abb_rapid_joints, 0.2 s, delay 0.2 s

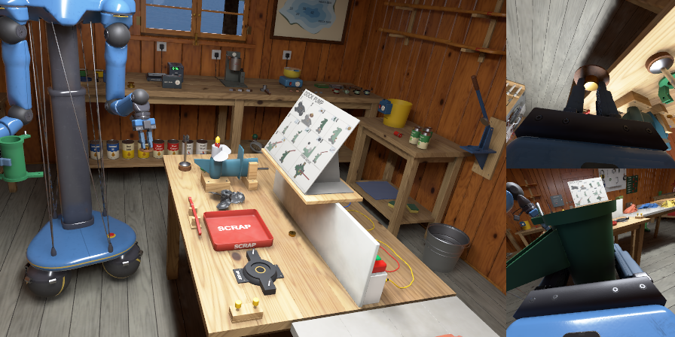R joints 50 -4 88 87 -108 82, 404 -275 940, 53 85 -1, 85 -53 0, 77. L joints 9 -15 134 1 -99 -3, 393 255 934, 34 3 -94, -8 100 0, 24. Torso joints 719. Base. Camera 2076 -271 1623, -76 51 -40, 51 85 11
T_ROB_R: MoveAbsJ [50.2,-4.3,87.5,87.2,-108.1,82.3], vmax, fine, tool0;
T_ROB_R: g_MoveTo 76.8;
T_ROB_L: MoveAbsJ [8.5,-14.9,133.8,1.2,-99.0,-3.3], vmax, fine, tool0;
T_ROB_L: g_MoveTo 24.4;
Set_torso [718.7];
Set_base [0.0,0.0,0.0];

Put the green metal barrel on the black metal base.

T_ROB_R: MoveAbsJ [50.2,-4.5,88.0,87.9,-108.2,83.0], vmax, fine, tool0;
T_ROB_R: g_MoveTo 66.8;
T_ROB_L: MoveAbsJ [8.7,-15.0,133.9,1.3,-98.8,-3.4], vmax, fine, tool0;
T_ROB_L: g_MoveTo 0.4;
Set_torso [719.5];
Set_base [42.4,0.9,0.1];
